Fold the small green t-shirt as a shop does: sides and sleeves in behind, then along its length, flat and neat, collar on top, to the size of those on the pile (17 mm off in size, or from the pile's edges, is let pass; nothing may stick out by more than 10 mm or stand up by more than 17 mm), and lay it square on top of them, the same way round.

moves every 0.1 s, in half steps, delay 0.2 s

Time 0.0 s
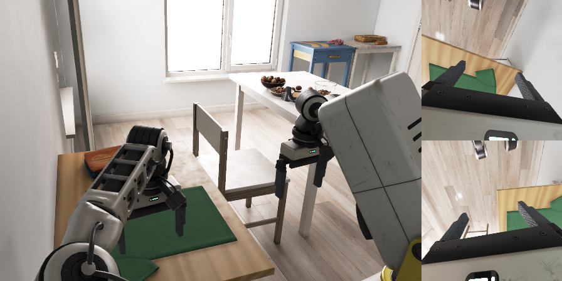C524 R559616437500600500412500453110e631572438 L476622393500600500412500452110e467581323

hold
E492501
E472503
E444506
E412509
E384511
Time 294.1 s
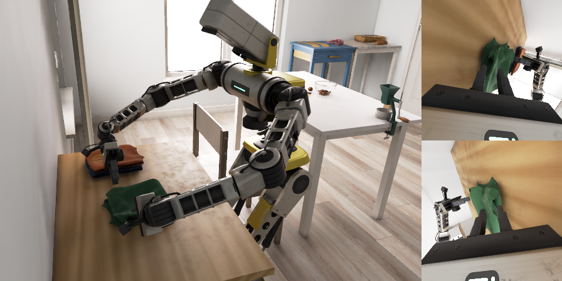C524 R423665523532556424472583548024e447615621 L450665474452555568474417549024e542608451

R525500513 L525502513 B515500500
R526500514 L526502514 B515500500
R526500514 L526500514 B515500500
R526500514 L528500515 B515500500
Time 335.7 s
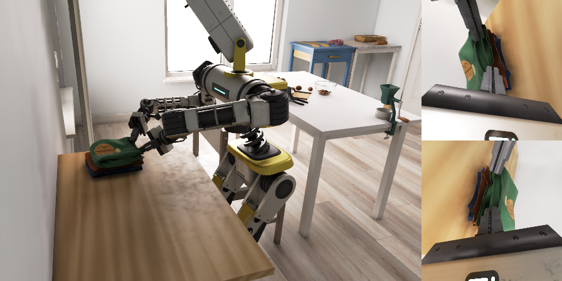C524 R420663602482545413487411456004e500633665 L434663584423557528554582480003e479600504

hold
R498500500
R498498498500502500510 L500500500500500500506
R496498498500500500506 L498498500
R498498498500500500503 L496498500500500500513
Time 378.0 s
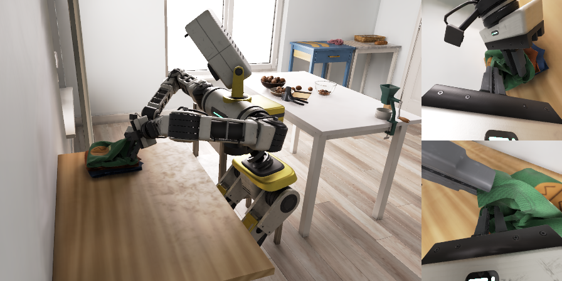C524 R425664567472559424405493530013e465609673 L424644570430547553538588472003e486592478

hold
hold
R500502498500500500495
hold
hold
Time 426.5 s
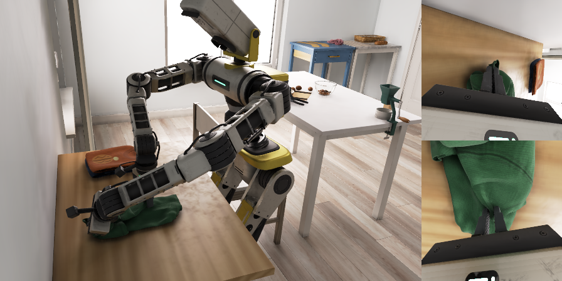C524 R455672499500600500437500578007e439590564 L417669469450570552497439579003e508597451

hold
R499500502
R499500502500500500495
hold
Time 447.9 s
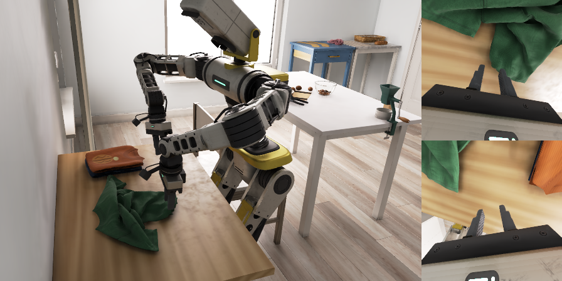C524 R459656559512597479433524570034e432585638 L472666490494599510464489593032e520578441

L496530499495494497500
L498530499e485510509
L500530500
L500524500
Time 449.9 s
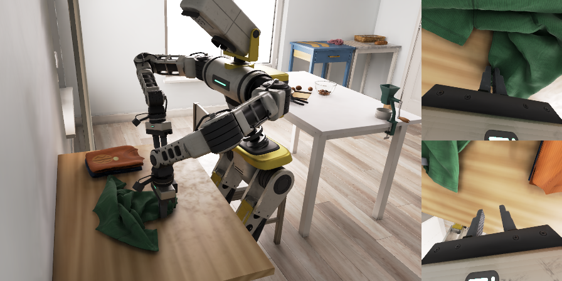C524 R459656559512597479433524570034e432585638 L468678492497600505458495590003e511583446

hold
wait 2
L506490499502500501500
L510476495503502502500
L513464494505502503500
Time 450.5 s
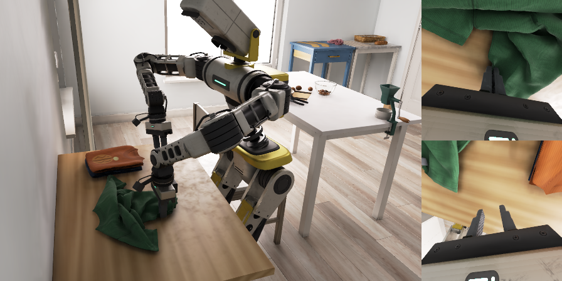C524 R459656559512597479433524570034e432585638 L468677492497600505458494591003e512583446

L516460494507502504500
L522460493507504504500
L527464491509504504500
L531468489509504504500
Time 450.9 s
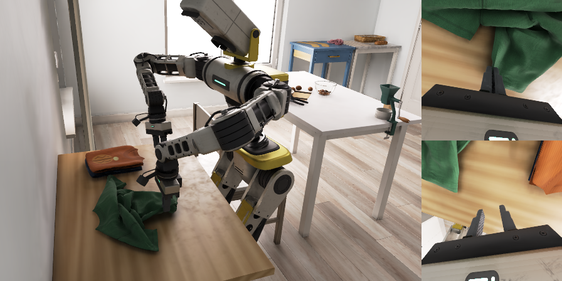C524 R459656559512597479433524570034e432585638 L472669491494599510460489591003e520578441

L538472489510502507500
L545474489510502507500
L552476491513502506500
L553480492513504506500
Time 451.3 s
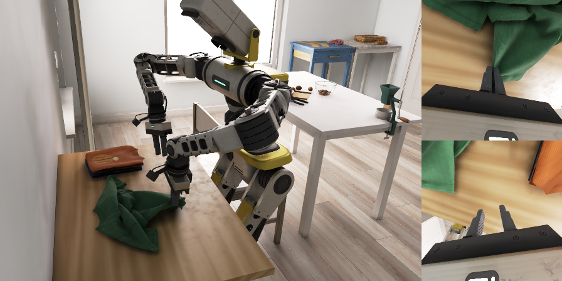C524 R459656559512597479433524570034e432585638 L480662489490598517463480591003e535576436

L556486491510504507500e595512490
L553492492508502505500e588516498
L550498497509500504500
L545502501508500503500
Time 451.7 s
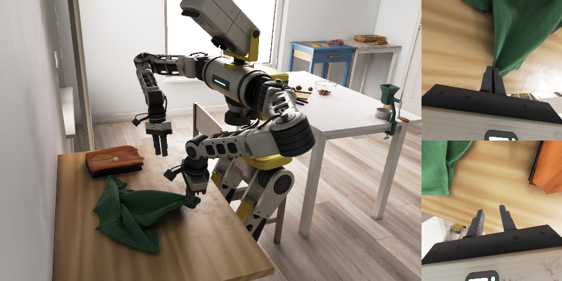C524 R459656559512597479433524570034e432585638 L492658487485596526466471589003e555578434

L542504501507500504500
L539506502505500503500
L537508502504500501500
L531508504504502501500
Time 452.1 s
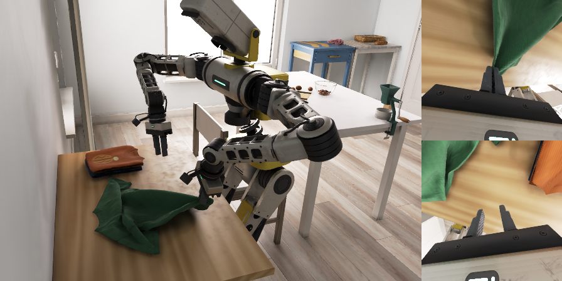C524 R459656559512597479433524570034e432585638 L502659487482594530467465588003e569581436

L525508502
L513506502502500501500
L504502501
hold
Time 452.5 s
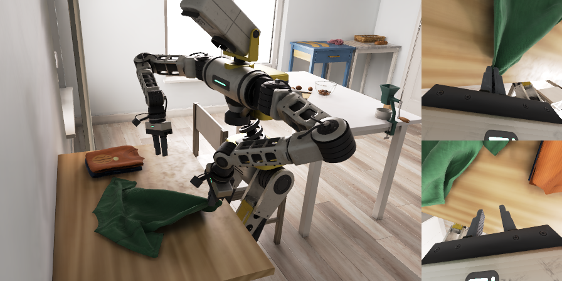C524 R459656559512597479433524570034e432585638 L507661487482593533468463587003e576582438

L500500500
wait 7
R503500495500504500500
R507502490501508498500
R509504482503510499500e487500472
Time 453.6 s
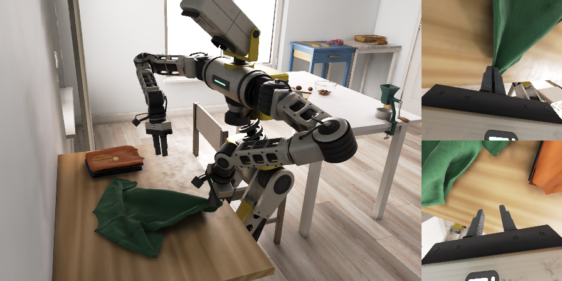C524 R459656559512597478434524571034e432585638 L507661487482593533467463587003e576582438

R512504474504514498500e484502459
R517506466504520498500e482508450
R523508460504522498500e482514443
R524508456505524496500e484516437
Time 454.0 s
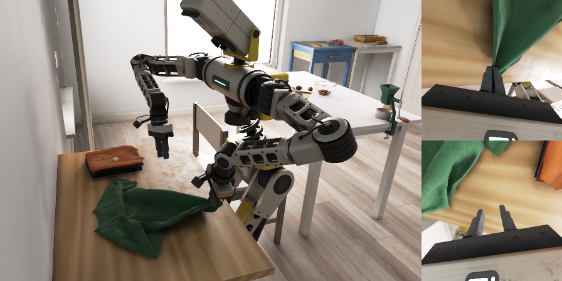C524 R462657553511597480442523578034e429586629 L507661487482593533467463587003e576582438

R525508454505528496500e487516432
R527508451505530496500
R528508449505530496500
R528508449505528496500
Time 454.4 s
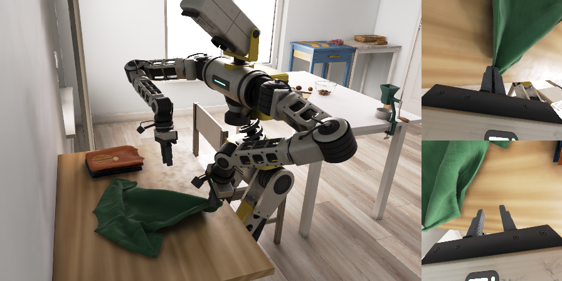C524 R468659543510598481460521589034e426590614 L507661487482593533467463587003e576582438

R526510453505528496497
R524508456505526496500
R522508459505524496500
R519506464502520497500
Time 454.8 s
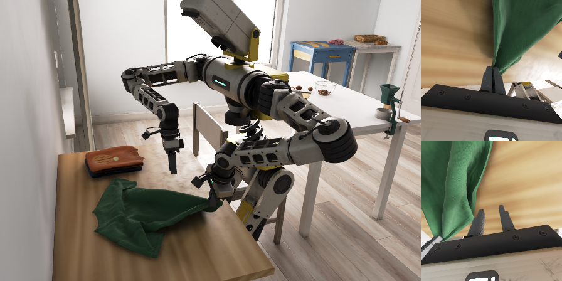C524 R473661533509598484480518596031e427595600 L507661487482593533467463587003e576582438

R517504470501516498500
R511504479501512498500
R508504488501508498500
R503502495
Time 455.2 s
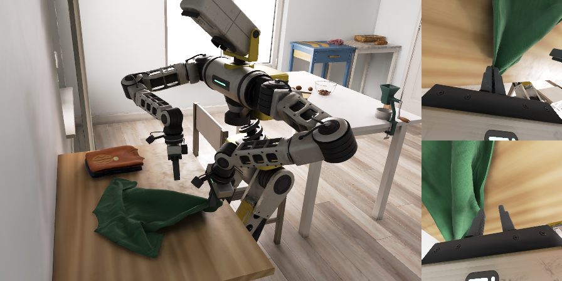C524 R477662526509598484493516598031e429598592 L507661487482593533467463587003e576582438

hold
hold
hold
R506504499502504501500
R512508496504510501500e506502480
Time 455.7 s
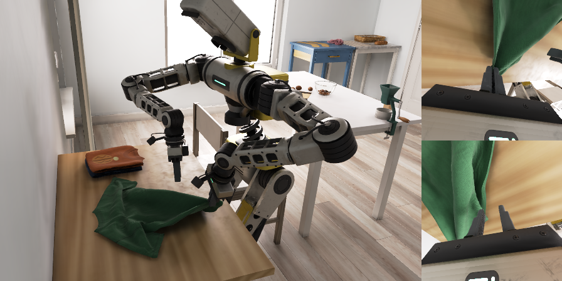C524 R477662525509598484495516599031e429599591 L507661487482593533467463587003e576582438

R513514494506514502500e508504474
R513516494508516503500
R514518493508518503500
R513518492508518503500
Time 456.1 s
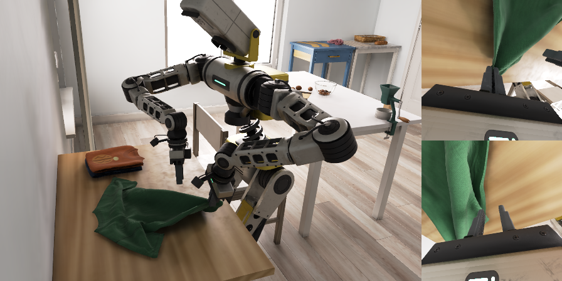C524 R480665524507599488504512599031e431600586 L507661487482593533467463587003e576582438

R512520493509518501500
R509522494509520501500
R507524493506516502500
R504524493503510502500
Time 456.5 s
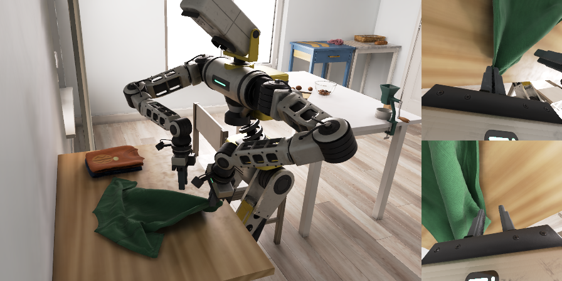C524 R483669523504600494519506598031e434603580 L507661487482593533467463587003e576582438

R500524493502506501500
R497522491
R496516488
R497508483
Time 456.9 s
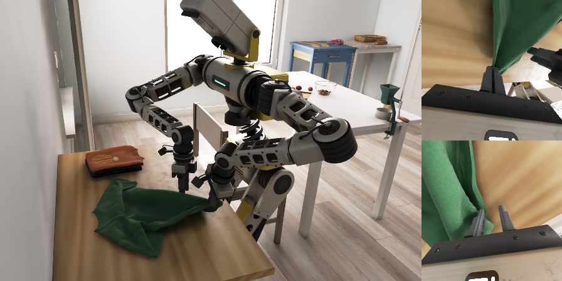C524 R483675521503600495524504597031e436607578 L507661487482593533467463587003e576582438

R497506483
R498508489
R497510493
R499510494500500500495
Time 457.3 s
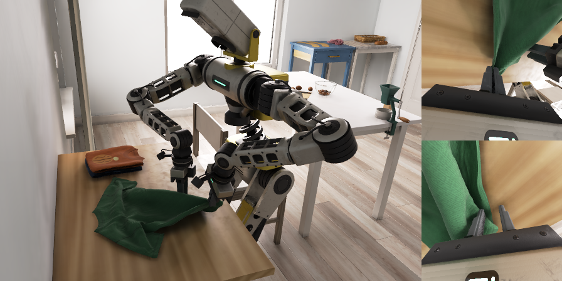C524 R482677518503600495524504597031e437607576 L507661487482593533467463587003e576582438

R499508494
R499504494500500500492
R499502494
R499502494500500500494
